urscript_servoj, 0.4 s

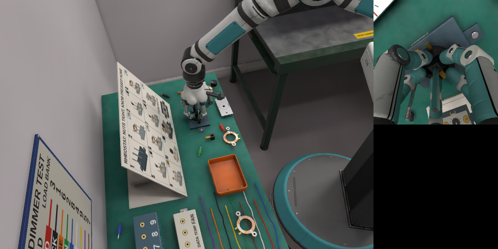R joints 0 62 74 0 44 -22, 700 0 38, 0 0 -100, 93 37 0, 28, tips 0 -22 147, 21 -7 146, 13 18 147, -13 18 147, -21 -7 146. Torso joints 753. Camera 555 717 884, 16 -60 -78, -98 -17 -7
servoj([0.0020, 1.0760, 1.2950, 0.0029, 0.7697, -0.3863])
rq_move(210)
set_thumb([0.000, -0.022, 0.147])
set_index([0.021, -0.007, 0.146])
set_middle([0.013, 0.018, 0.147])
set_ring([-0.013, 0.018, 0.147])
set_little([-0.021, -0.007, 0.146])
set_torso([0.753])

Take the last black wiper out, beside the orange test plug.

servoj([0.0022, 1.0763, 1.2958, 0.0034, 0.7683, -0.3869])
rq_move(235)
set_thumb([0.000, -0.013, 0.147])
set_index([0.014, -0.004, 0.147])
set_middle([0.009, 0.012, 0.147])
set_ring([-0.008, 0.011, 0.147])
set_little([-0.014, -0.004, 0.146])
